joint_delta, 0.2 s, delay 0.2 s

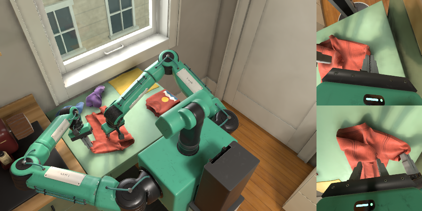R joints 105 7 -108 106 83 -74 101, 508 73 829, 30 -1 -96, 1 100 -1, 45. L joints 93 39 -105 91 -63 91 -161, 539 202 788, -47 -8 -88, 41 86 -30, 3. Torso joints 488. Base. Camera -249 412 1912, 51 -44 -74, -65 -76 1

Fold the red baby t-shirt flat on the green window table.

R475486485478471515504500 L500500500500500500500497
